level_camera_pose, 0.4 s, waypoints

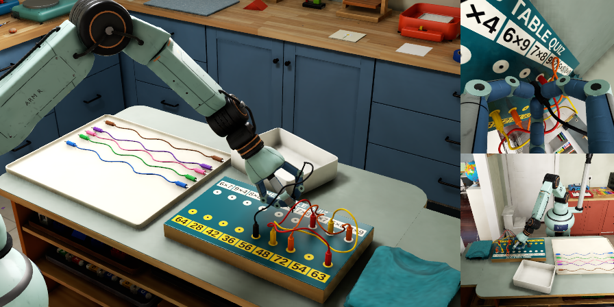R 127 788 1164, 59 77 -26, 70 -64 -32, 11, tips 0 -13 130, 12 7 130, -12 6 130. Base. Camera 1669, -1 49 87, 100 2 0
R532697541559577474570436468011t500500500i500500500m500500500 B500500500

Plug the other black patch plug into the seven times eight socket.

R533698539559577474570436468000t500501500i486497490m513498491
